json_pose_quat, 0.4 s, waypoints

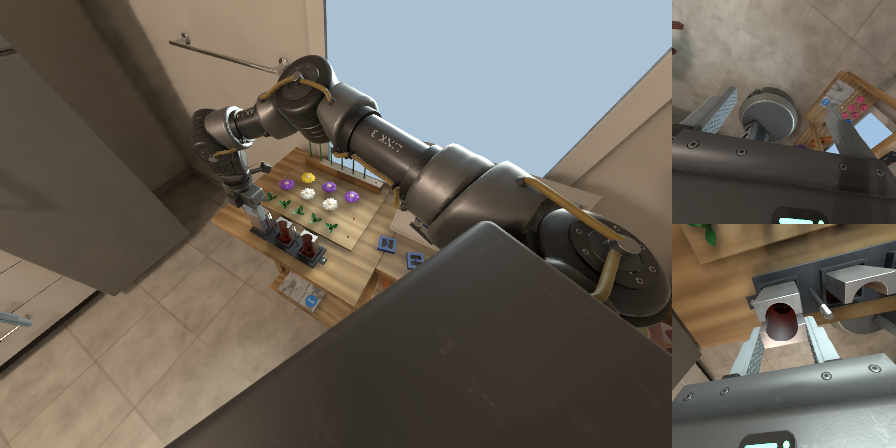R 619 -72 104, 0 0 -100, -91 -42 0, 50. L 481 441 202, 0 0 -100, 68 -74 0, 110. Base. Head -34 54. Camera 111 -40 651, 49 -33 -81, -56 -83 0
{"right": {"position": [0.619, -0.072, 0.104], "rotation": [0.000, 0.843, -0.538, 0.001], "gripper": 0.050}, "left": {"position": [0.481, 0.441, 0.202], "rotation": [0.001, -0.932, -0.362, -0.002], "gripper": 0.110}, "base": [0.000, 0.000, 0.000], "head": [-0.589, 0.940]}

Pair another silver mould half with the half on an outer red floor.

{"right": {"position": [0.620, -0.074, 0.104], "rotation": [0.001, 0.841, -0.541, 0.001], "gripper": 0.036}, "left": {"position": [0.481, 0.440, 0.202]}}
